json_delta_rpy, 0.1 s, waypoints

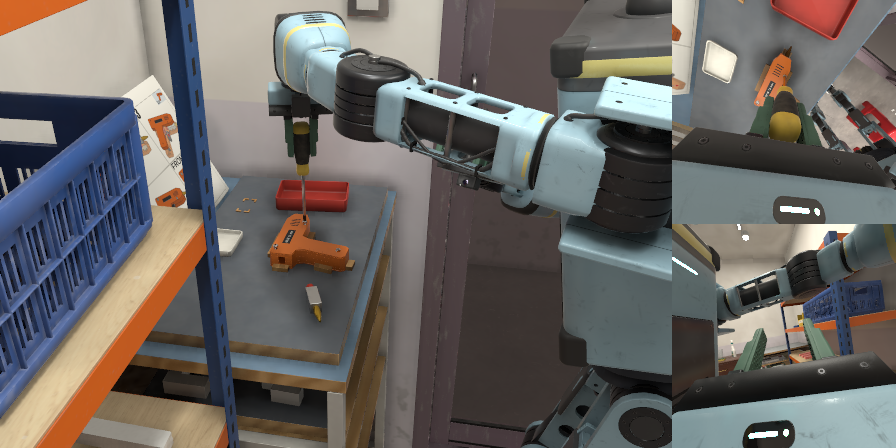R 259 10 1134, 6 87 48, 100 -9 3, 52. L 560 -31 1075, 0 0 -100, -87 -49 0, 29. Base. Camera 16 989 1571, 37 -79 -49, -91 -42 0

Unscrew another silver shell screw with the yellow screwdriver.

{"right": {"position": {"x": 0.1, "y": 0.1, "z": 0.0}, "rotation": {"roll": -0.3, "pitch": 0.1, "yaw": 0.3}}, "left": {"position": {"x": -3.7, "y": -1.1, "z": -2.0}, "rotation": {"roll": 0.1, "pitch": 0.0, "yaw": 39.5}, "grip": 0.00}, "base": {"forward": 0.1, "left": -0.3, "turn_left": 0.0}}
